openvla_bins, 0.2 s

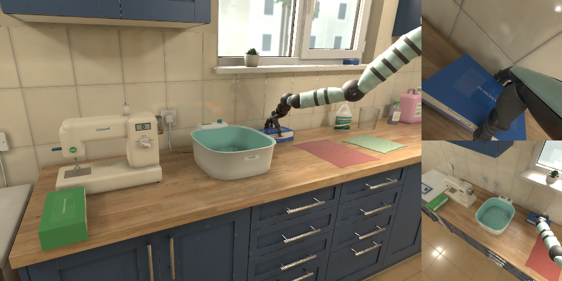R 370 -49 1562, 11 93 36, -41 -29 87, 96, tips 16 -13 122, 27 111 121, 5 108 125, -16 108 121, -39 100 104. Base. Camera 500, 0 -95 -32

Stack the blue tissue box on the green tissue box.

128 111 122 128 128 128 245 128 128 128 128 128 128 128 128 128 128 128 128 128 128 128 128 128 128
